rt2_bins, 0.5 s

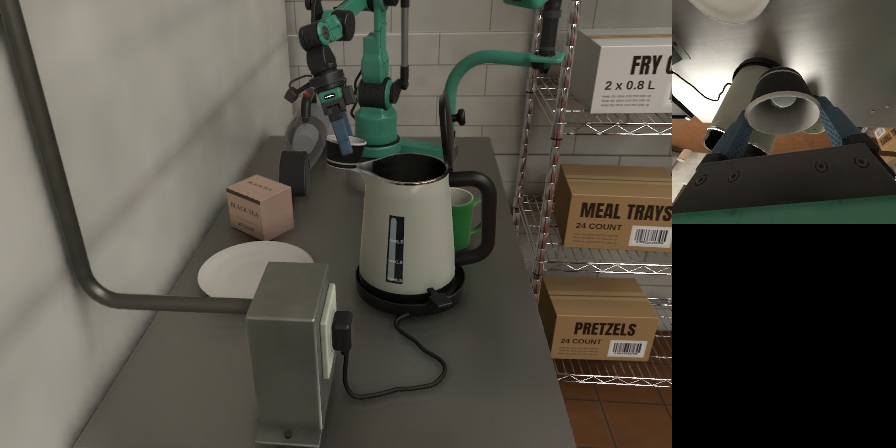R 317 72 212, 6 32 -94, -92 -34 -18, 67. Camera 1201 469 574, -80 -38 -47, -41 91 -4

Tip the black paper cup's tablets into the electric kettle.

0 165 181 174 104 67 158 34
